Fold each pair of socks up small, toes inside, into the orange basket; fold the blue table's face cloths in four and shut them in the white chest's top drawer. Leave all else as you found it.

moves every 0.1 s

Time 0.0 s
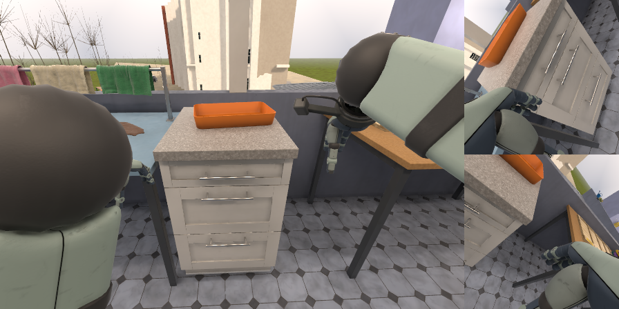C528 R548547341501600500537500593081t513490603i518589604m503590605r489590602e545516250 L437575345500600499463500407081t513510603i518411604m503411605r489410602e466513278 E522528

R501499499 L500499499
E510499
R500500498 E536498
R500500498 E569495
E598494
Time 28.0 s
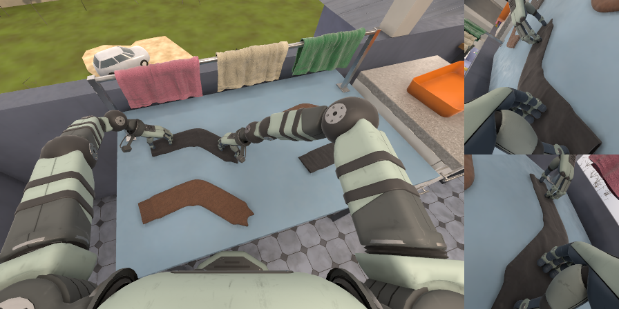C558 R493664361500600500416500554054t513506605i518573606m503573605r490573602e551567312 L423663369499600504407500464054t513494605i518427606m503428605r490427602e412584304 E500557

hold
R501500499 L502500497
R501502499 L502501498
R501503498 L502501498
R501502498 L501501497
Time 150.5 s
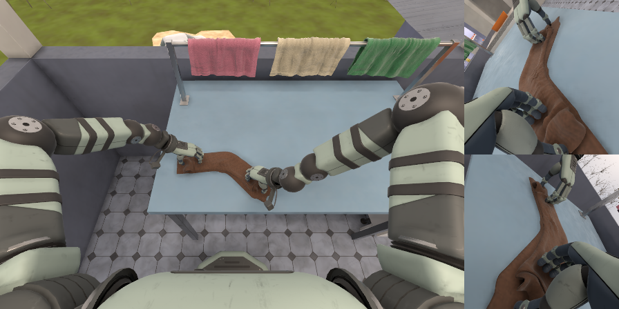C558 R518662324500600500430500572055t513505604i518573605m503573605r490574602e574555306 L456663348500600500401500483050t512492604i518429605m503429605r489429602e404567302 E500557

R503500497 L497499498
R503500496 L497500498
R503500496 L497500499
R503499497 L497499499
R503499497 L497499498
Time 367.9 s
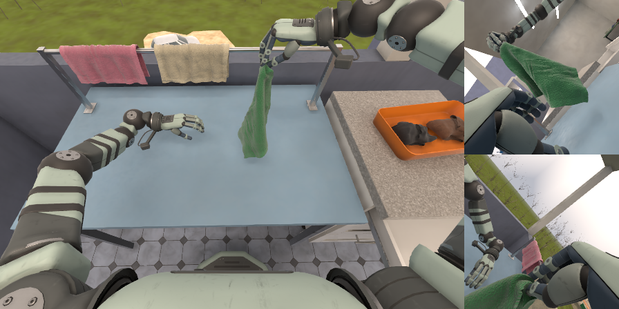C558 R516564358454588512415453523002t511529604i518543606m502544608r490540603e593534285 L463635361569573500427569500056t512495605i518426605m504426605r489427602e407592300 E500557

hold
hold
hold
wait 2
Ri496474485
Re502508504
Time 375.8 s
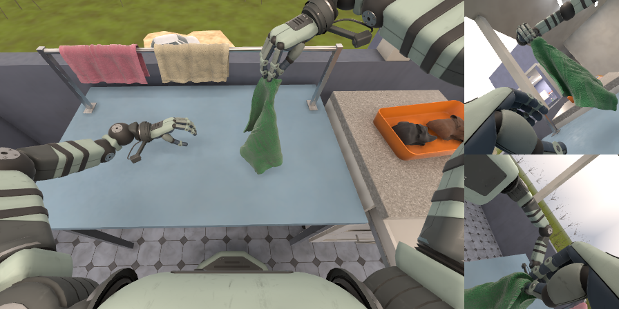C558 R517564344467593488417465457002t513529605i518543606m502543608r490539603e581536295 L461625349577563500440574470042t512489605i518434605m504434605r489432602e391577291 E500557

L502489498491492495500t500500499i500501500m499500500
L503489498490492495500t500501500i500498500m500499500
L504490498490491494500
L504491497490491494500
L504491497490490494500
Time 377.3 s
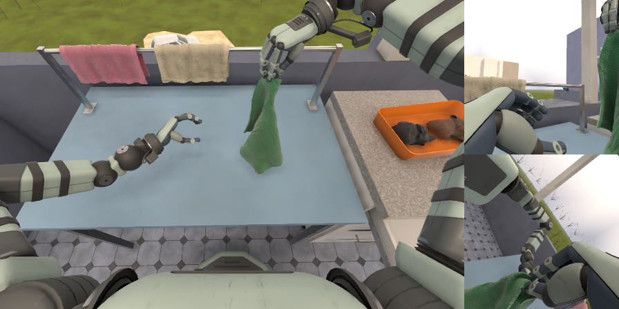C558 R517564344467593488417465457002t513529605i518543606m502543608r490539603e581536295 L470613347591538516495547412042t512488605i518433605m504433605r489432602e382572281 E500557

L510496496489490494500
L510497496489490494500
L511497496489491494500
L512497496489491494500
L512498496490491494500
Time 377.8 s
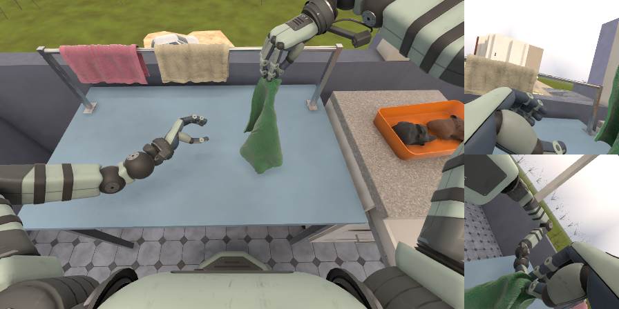C558 R517564344467593488417465457002t513529605i518543606m502543608r490539603e581536295 L476611345592532525516528405042t512488605i518433605m504433605r489432602e383573282 E500557

L512499496490491494500
L512498496490491495500
L511498496491491495500
L511499496491492495500e508505511
L512499497491492495500
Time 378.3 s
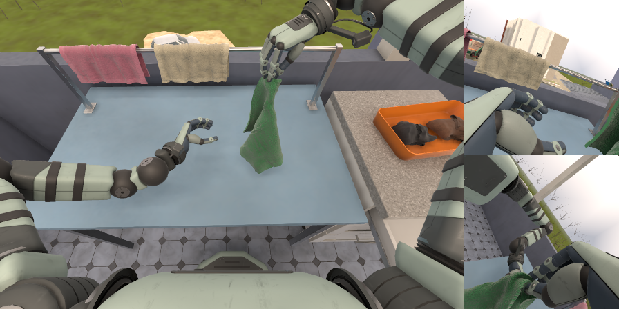C558 R517564344467593488417465457002t513529605i518543606m502543608r490539603e581536295 L481611344590528534533508406042t512488605i518433605m504433605r489432602e387575287 E500557

L512499497493493496500
L513500498494495497500
L517500503497497498500
L523500507
L525502509
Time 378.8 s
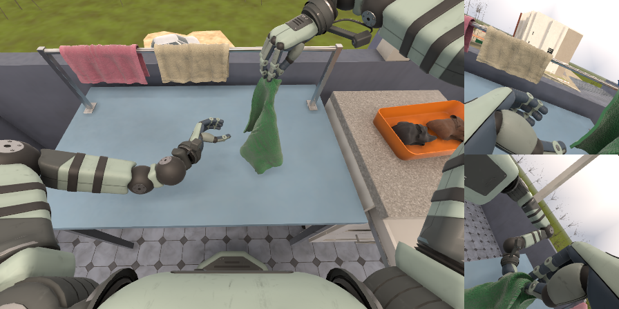C558 R517564344467593488417465457002t513529605i518543606m502543608r490539603e581536295 L491611346589527538539500408042t512488605i518433605m504433605r489432602e395576295 E500557

L524502510500500500500
L515501506
hold
hold
hold
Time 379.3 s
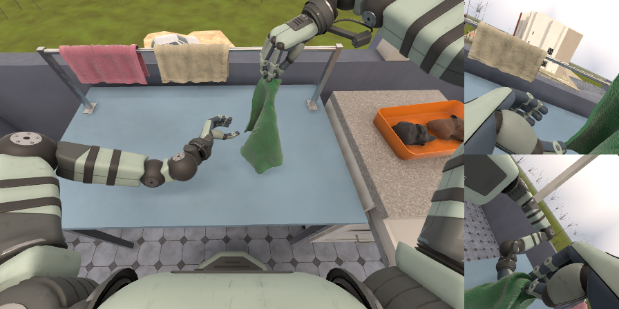C558 R517564344467593488417465457002t513529605i518543606m502543608r490539603e581536295 L496612349588527538539500408042t512488605i518433605m504433605r489432602e401575300 E500557

hold
hold
L500500499
L499501499
hold
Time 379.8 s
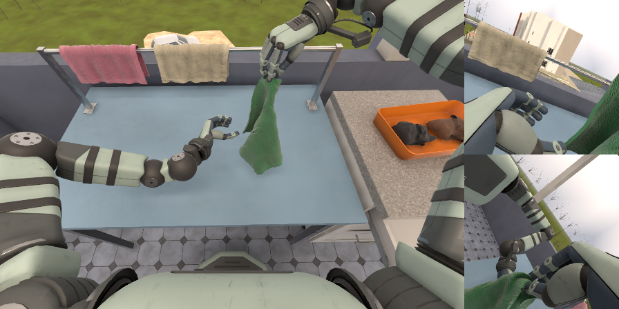C558 R517564344467593488417465457002t513529605i518543606m502543608r490539603e581536295 L495612349589527538539500408042t512488605i518433605m504433605r489432602e400576299 E500557

hold
hold
hold
hold
hold
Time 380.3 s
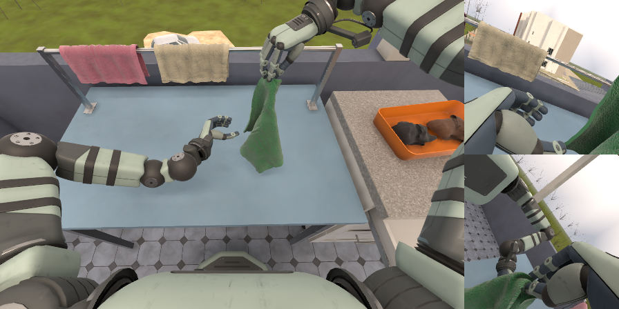C558 R517564344467593488417465457002t513529605i518543606m502543608r490539603e581536295 L495612349588527538539500408042t512488605i518433605m504433605r489432602e400576299 E500557

hold
hold
hold
hold
hold
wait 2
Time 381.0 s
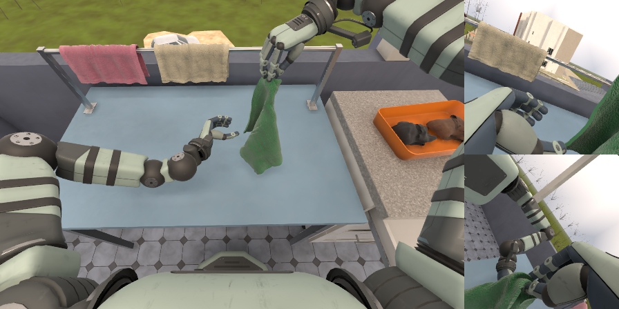C558 R517564344467593488417465457002t513529605i518543606m502543608r490539603e581536295 L495612349589527538539500408042t512488605i518433605m504433605r489432602e401576299 E500557

hold
hold
hold
hold
L503500501
L507500503
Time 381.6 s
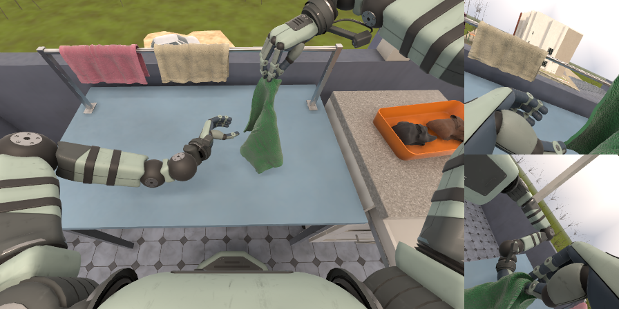C558 R517564344467593488417465457002t513529605i518543606m502543608r490539603e581536295 L496612349589527538539500408042t512488605i518433605m504433605r489432602e401576300 E500557

L510501504
L511501505
L511502505
R500499498 L512502506
L512502506
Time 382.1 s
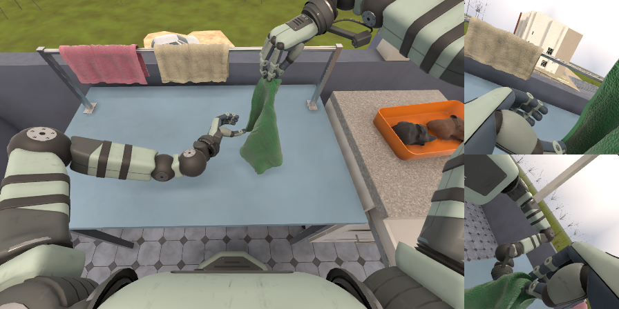C558 R517564344467593488417465457002t513529605i518543606m502543608r490539603e581536295 L502613353588527538539500408042t512488605i518433605m504433605r489432602e406576303 E500557

L512502505
L511503505
L511502505500500499500
L509501504
L507501503500500500500
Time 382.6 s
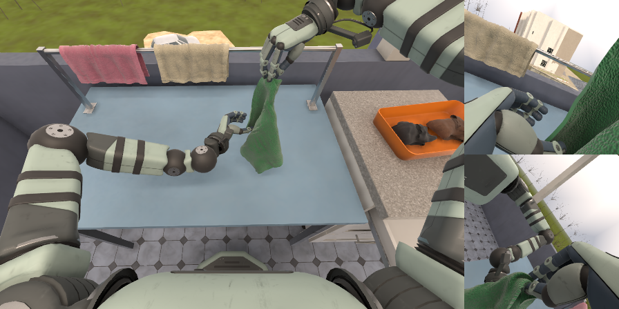C558 R517564344467593488417465457002t513529605i518543606m502543608r490539603e581536295 L508614356589526538539500408042t512488605i518433605m504433605r489432602e412577306 E500557

L504501501
hold
hold
hold
hold
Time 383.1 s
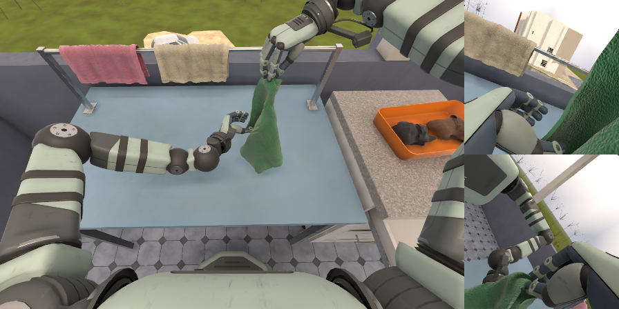C558 R517564344466593488417465457002t513529605i518543606m502543608r490539603e581536295 L509615357589527538539500408042t512488605i518433605m504433605r489432602e413577306 E500557

hold
hold
L499499499
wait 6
L500499498t500499500i500501500r500501500
L501499497t500496500i500504500m500504500r500504500
Lt500495500i500505500m500505500r500505500
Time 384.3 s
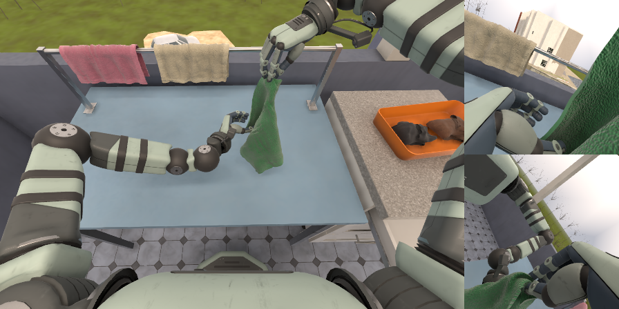C558 R517564344467593488417465457002t513529605i518543606m502543608r490539603e581536295 L509615356589527538539500408038t513486605i518436605m504435605r489435602e413577306 E500557

L501500497t500495500i500505500m500505500r500505500
L501500497t500495500i500505500m500505500r500505500
L501500497t500495500i500505500m500505500r500505500
Lt500495500i500505500m500505500r500505500
L500500497t500495500i500505500m500505500r500505500
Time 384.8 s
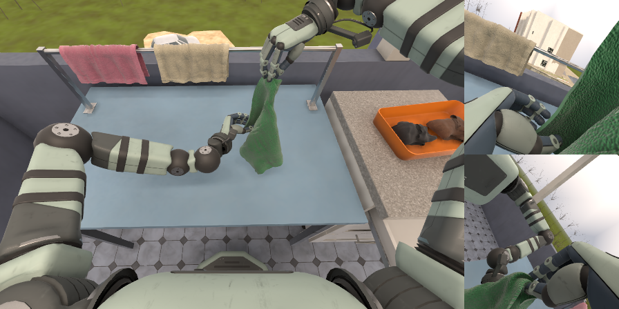C558 R517564344466593488417465457002t513529605i518543606m502543608r490539603e581536295 L510615356589527538539500408023t513479605i518443605m504443605r489442602e414577307 E500557

L501499497t500495500i500505500m500505500r500505500
L501499497t500495500i500505500m500505500r500505500
L501499497t500495500i500505500m500505500r500505500
L501500497t500495500i500505500m500505500r500505500
L501500497t500494500i500505500m500505500r500505500
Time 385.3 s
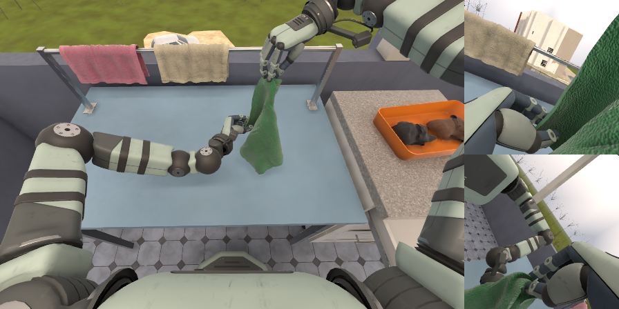C558 R517564344466593488417465457002t513529605i518543606m502543608r490539603e581536295 L510615355589527538539500408008t513472605i518451606m504451605r489450602e414577307 E500557

L501500497t500494500i500506500m500505500r500505500e500506500
Lt500494500i500506500m500505500r500505500e500504500
L500500497t500494499i500506499m500505500r500505500
Lt500493499i500507498m500505500r500506500
Li500507498m500506500r500506500
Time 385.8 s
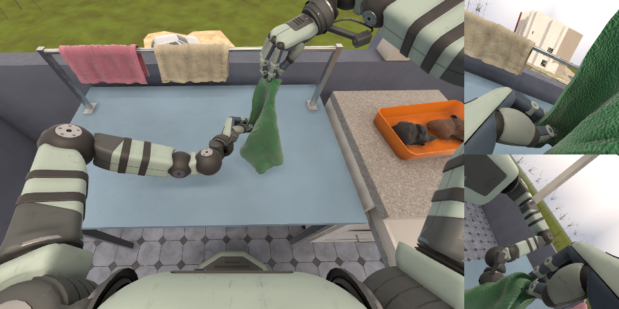C558 R517564344466593488417465457002t513529605i518543606m502543608r490539603e581536295 L511615354589527538539500408000t513469606i519456606m504456606r489458603e415578307 E500557

Lt500495499i499503499m500503499
Lt502480492i498511495m500506496
Lt504465483i497519491m501510494
Lt506456474i497524487m501513492
hold
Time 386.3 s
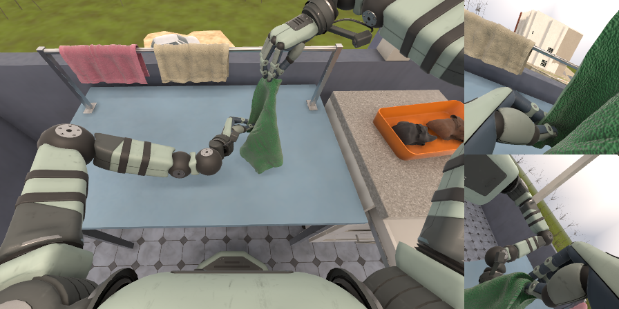C558 R517564344467593488417465457002t513529605i518543606m502543608r490539603e581536295 L511615354589527538539500408000t512467606i518457606m505457606r489461602e415578307 E500557

hold
hold
hold
hold
hold
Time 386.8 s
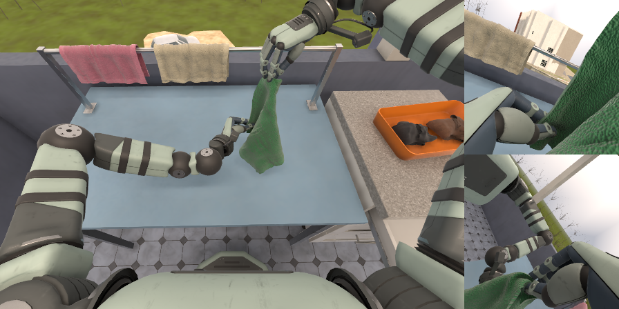C558 R517564344467593488417465457002t513529605i518543606m502543608r490539603e581536295 L511615354589527538539500408000t512466605i518457606m503458606r489461602e415578307 E500557

hold
hold
hold
hold
hold
R501501501500502500500 L495498499499501503500
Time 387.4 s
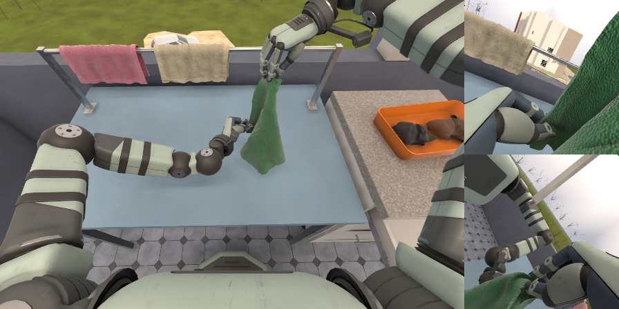C558 R517564344466593488417465457002t513529605i518543606m502543608r490539603e581536295 L511615354589527537539500408000t512466605i518457606m503458606r489461602e415578307 E500557

R502504504499503500500 L490498500498502505500
R502506505499504500500 L486497501498502507500
R501506506499504499500 L485497501498502508500
R502506507498505499500 L484496502497503508500
R503507508498506499500 L483496503497503509500
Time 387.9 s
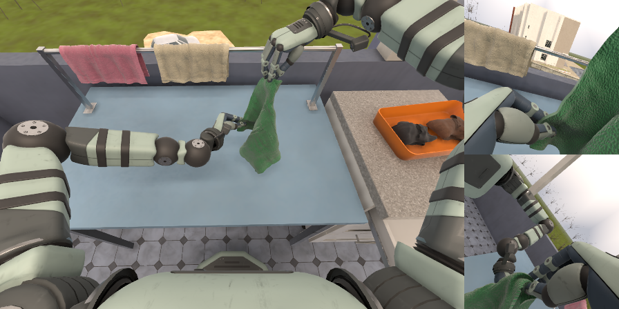C558 R519567348466593488413464465002t513529605i518543606m502543608r490539603e581537296 L503614355586540532535500406000t512466605i518457606m503458606r489461602e407572303 E500557

R503508509499506500500 L482495503497503510500
R503508509500505500500 L483495503496503510500
R503508509500505501500 L483494504496503511500
R502509509501505501500 L482494506496503512500
R502509510501505501500 L482493507496504512500
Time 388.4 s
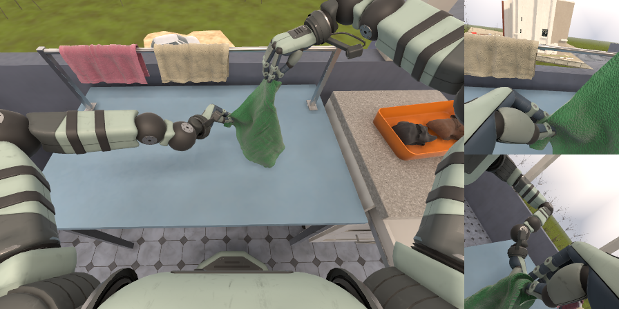C558 R520572354464593491411463474002t513529605i518543606m502544608r490539603e581540297 L494612358577559524529500404000t512465605i518457606m503458606r489461602e402562300 E500557

R502509511501506501500 L482492508497504512500
R501509511501506501500 L482492508497504512500
R502510511502506502500 L483491508497505512500e499487496
R502510510502505502500 L483489508497505512500
R502511510501505501500 L483489508497504513500
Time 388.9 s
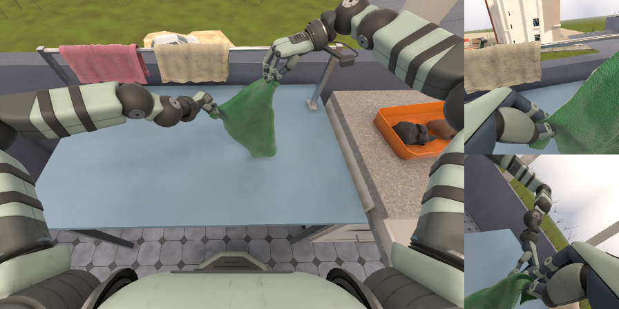C558 R521577361461592497410461482002t512529605i518543606m502544608r490539603e582543298 L484608363564575514521500402000t512465605i518457606m503458606r489461602e401553297 E500557

R501511509501505501500 L484489507498504513500
R501512508501505501500 L485489506498505512500
R502511508501505501500 L487489506498505512500
R502511508502505501500 L488490506500504512500
R501512507502505501500 L489490506501504512500
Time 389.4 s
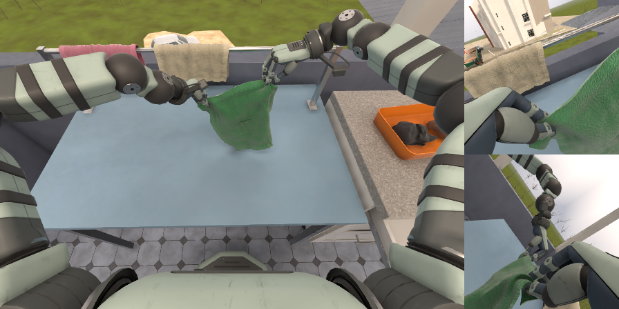C558 R522584367459591503409460489002t512529605i518543606m502544608r490539603e582547300 L476603366547588508513502401000t512465605i518457606m503458606r489461602e404545296 E500557

R501512507501504501500 L490490506502503512500
R501511506501504501500 L491491506502503512500
R501511506501504501500 L492491506502503511500
R502511505501504501500 L493491506502503510500
R502510505501504501500 L493492506501503510500
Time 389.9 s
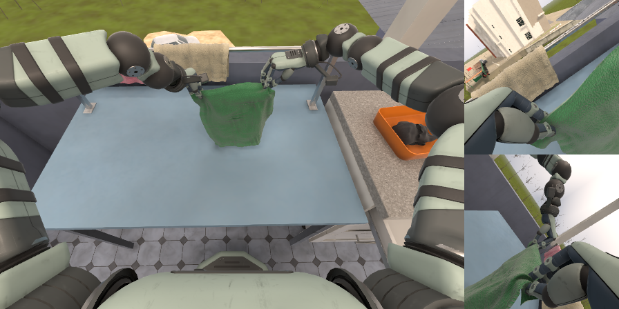C558 R522590371458590507409458495002t512529605i518543606m502545608r490540603e583550301 L471599370529595509506507400000t512465605i518457606m503457606r489461602e409538296 E500557

R502510504501504501500 L493492505501503509500
R502509504501504501500 L494493505502503508500
R502508504500503501500 L495494504502502508500
R502507503500503501500m503481489 L495494503501501507500
L496496502501501504500
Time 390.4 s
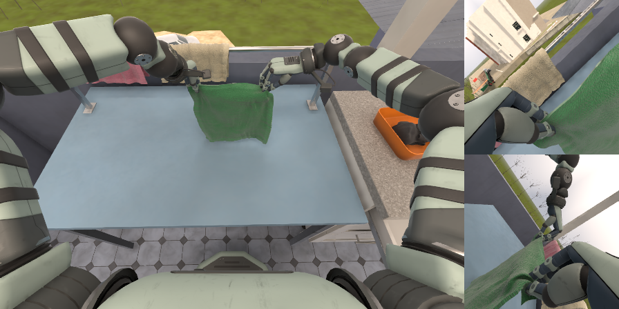C558 R522595373456589510410456499003t512529604i518543606m502546609r490539603e583554302 L469595373516598510500510400000t512464605i518456606m503457606r489461602e414534296 E500557

L496498500
hold
hold
hold
hold
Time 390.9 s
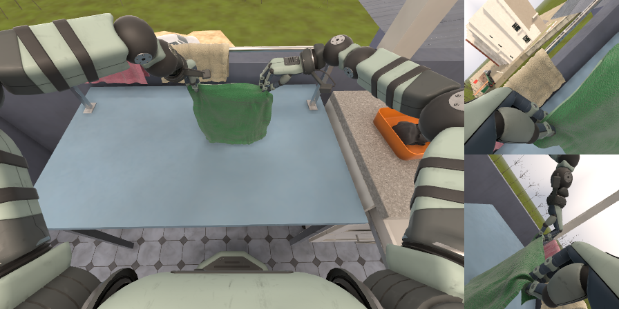C558 R522595373456589510410456499003t512529604i518543606m503546609r490539603e583554302 L469595373515598510500510401000t512464605i518456606m503457606r489461602e414534296 E500557

hold
hold
hold
hold
hold
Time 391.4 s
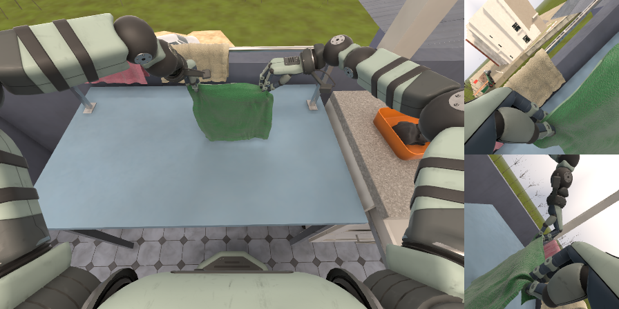C558 R522595373456589510410456499003t512529604i518543606m503546609r490539603e583554302 L469595373515598510500510401000t512464605i518456606m503457606r489461602e414534296 E500557

hold
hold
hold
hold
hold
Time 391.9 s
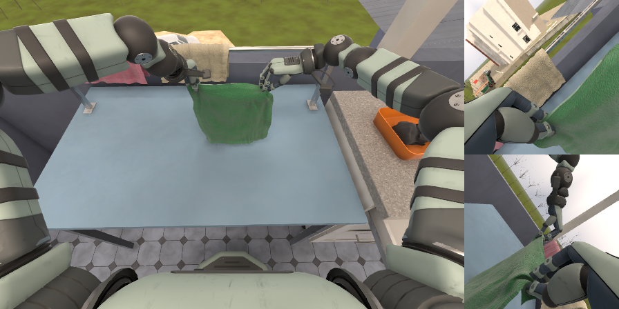C558 R522595373456589510410456499003t512529604i518543606m503546609r490539603e583554302 L469595373515598510500510401000t512464605i518456606m503457606r489461602e414534296 E500557

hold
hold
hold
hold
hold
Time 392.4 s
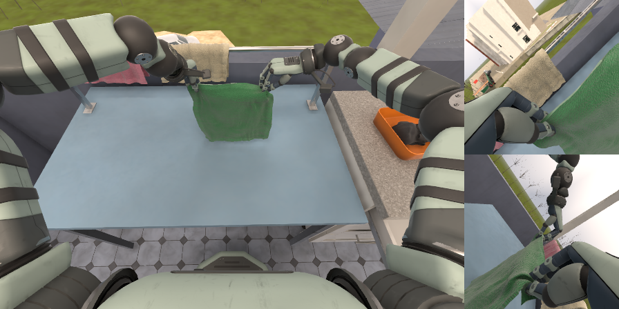C558 R522595373456589510410456499003t512529604i518543606m503546609r490539603e583554302 L469595373515598510500510401000t512464605i518456606m503457606r489461602e414534296 E500557

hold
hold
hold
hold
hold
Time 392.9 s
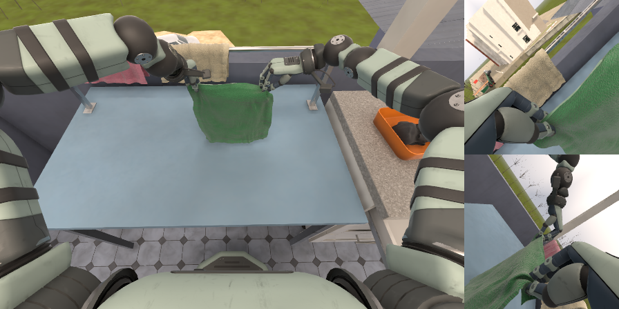C558 R522595373456589510410456499003t512529604i518543606m503546609r490539603e583554302 L469595373515598510500510401000t512464605i518456606m503457606r489461602e414534296 E500557

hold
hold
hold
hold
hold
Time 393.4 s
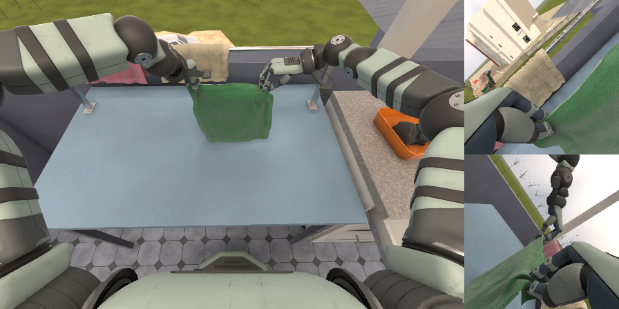C558 R522595373456589510410456499003t512529604i518543606m503546609r490539603e583554302 L469595373515598510500510401000t512464605i518456606m503457606r489461602e414534296 E500557

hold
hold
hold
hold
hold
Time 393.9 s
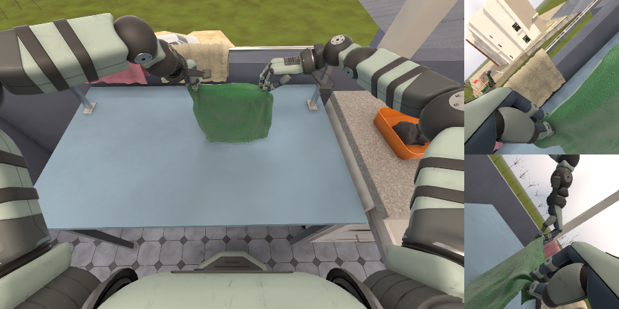C558 R522595373456589510410456499003t512529604i518543606m503546609r490539603e583554302 L469595373515598510500510401000t512464605i518456606m503457606r489461602e414534296 E500557

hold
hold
R502504497500501499500 L497504497500499500500
R502509495 L497509495
R502511492500501499500 L498512493
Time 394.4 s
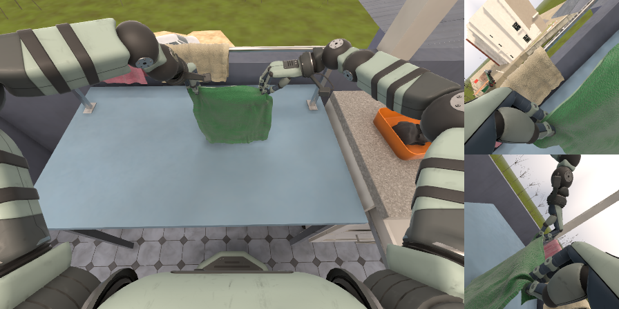C558 R522598372456589510410456499003t512529604i518543606m503546609r490539603e584554301 L469598372515598510500510401000t512464605i518456606m503457606r489461602e414535297 E500557

R502511491 L498513491500499500500e495509503
R502512490500501499500 L497513490
R501512489501501499500 L497513489501499499500
R501512486 L498513486
R502512484501501499500 L498513484501500500500
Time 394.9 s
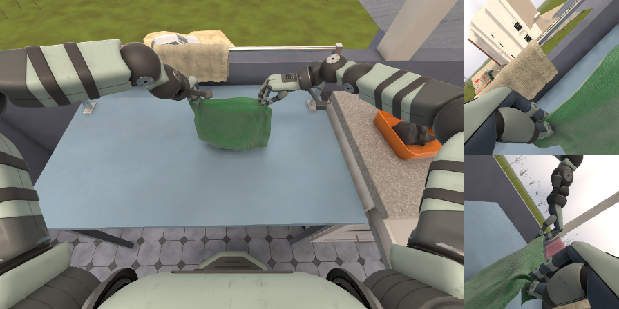C558 R521604367457590511410457500002t512529604i518543606m503546609r490539603e588554299 L469605367515598511501511401000t512464605i518456606m503457606r489461602e412537297 E500557

R503513483 L498514483501500500500
R503514483501501500500 L498514483
R503514483501501500500 L497514482501499500500
R502514482501501499500e510503494 L497515482502499500500
R502514482501501499500e510504494 L497516482
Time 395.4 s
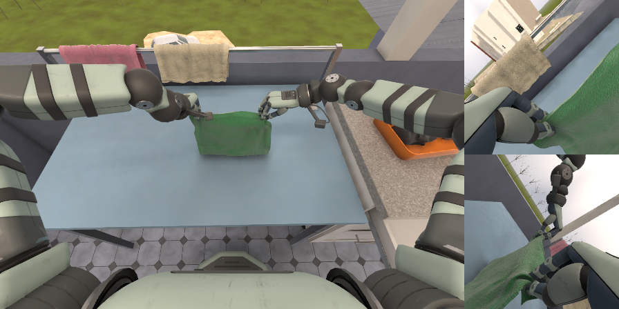C558 R521612359457589514410457500002t512529604i518543606m503546609r490539603e593554295 L469612359514598513501513401000t512464605i518456606m503457606r489461602e409539297 E500557

R502515482 L498516482501500499500
R502516482 L498515482
R503516482501501499500 L498515482501500500500
R503515482 L498515482
R503514483 L498515481
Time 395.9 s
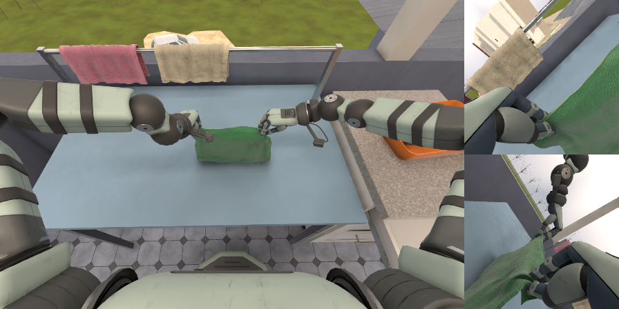C558 R522620350457589515410457500003t512529605i518542606m503546609r490539603e597555292 L469621350515598515501515401000t512464605i518456606m503457606r489461602e408542298 E500557

R502514483501501500500 L498515481501499499500
R502514483 L497514482e497511503
R502513483501501499500 L498513483501500500500
R502512483501501499500 L498513483501500500500
R502512484 L498512483501500500500
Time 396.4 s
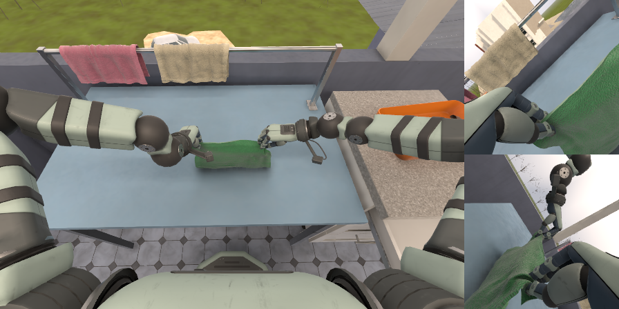C558 R522627342457589517410457500003t512529605i518542606m503546609r490539603e601557289 L469628342515598517501517401000t512464605i518456606m503457606r489461602e408546299 E500557

R502511485501501499500 L498511484501500500500
R503510486 L498510485501500500500
R502509487 L498510485
R502508489501501500500 L498509487501500499500
R502507490 L498507489
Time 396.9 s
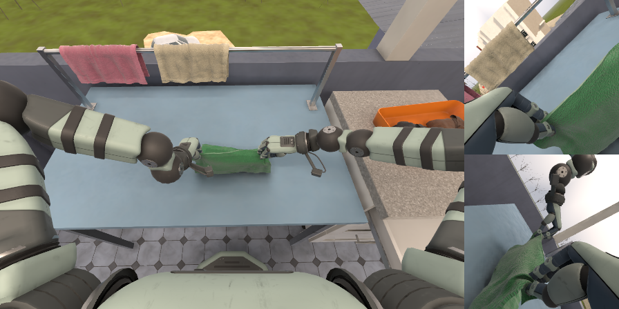C558 R522632336457588519410456500003t512529605i518542606m503546609r490539603e603558288 L469633336515597518501519402000t512464605i518456606m503457606r489461602e410548302 E500557

R502505493500501499500 L498504492
hold
R502500499
hold
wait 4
R502501504 L499501502
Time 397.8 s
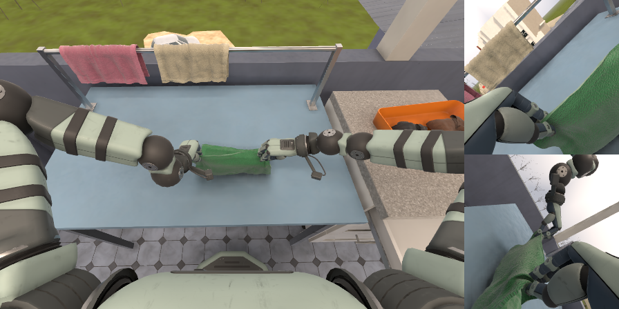C558 R522633335458589519410457500003t512529604i518542606m503546609r490539603e603559287 L469634335515597518501519402000t512464605i518456606m503457606r489461602e411549302 E500557

R502503508 L500502507
R502505511499500500500 L499504511499499500500
R501506512499499500500 L500505512498500500500
R501507513498499499500 L500506513498500500500
R501507514 L500506514
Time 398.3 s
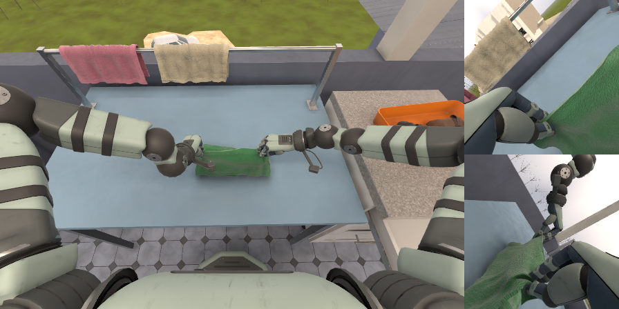C558 R522636341457589516410457500002t512529604i518543606m503546609r490539603e600561291 L470636342514598516501516401000t512464605i518456606m503457606r489461602e410551302 E500557

R501508514499500500500 L500507514498500500500e496511501
R502508514498499500500 L500508515497500500500
R501510515498499500500 L499509516497500499500
R501510516498499501500 L499510516498500499500
R501512516498499501500 L499511516498499499500
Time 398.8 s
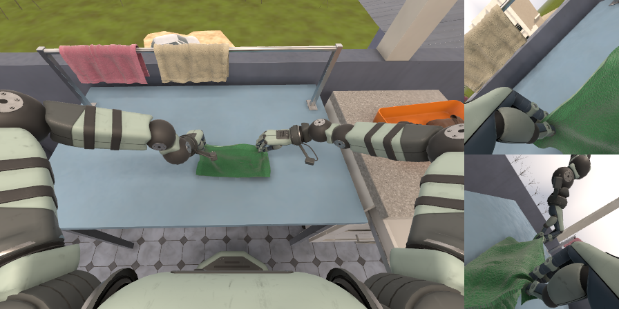C558 R522641349456589513410455499002t512529604i518543606m503546609r490539603e595567296 L470641350514598512501512401000t512464605i518456606m503457606r489461602e410555303 E500557

R501512516498500500500 L499511516497499500500
R501513514498500500500 L499512515497500500500
R501513513498499501500 L499513515497500500500
R501514512497499501500 L499514513497500500500
R501515512497499501500 L499515513497500500500
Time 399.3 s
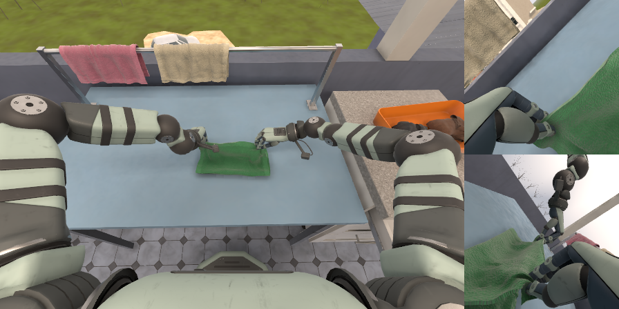C558 R522649357454589508411454500002t512529604i518543606m503546609r490539603e588577301 L470648358514599506500506400000t512464605i518456606m503457606r489461602e413559306 E500557

R501515511498499501500 L499515512497500501500
R501515510498499501500 L499515511497500501500
R501514508498499501500 L499515509497499501500
R500514507498499501500 L499515507497499501500
R500513506498499501500 L499514506497500501500
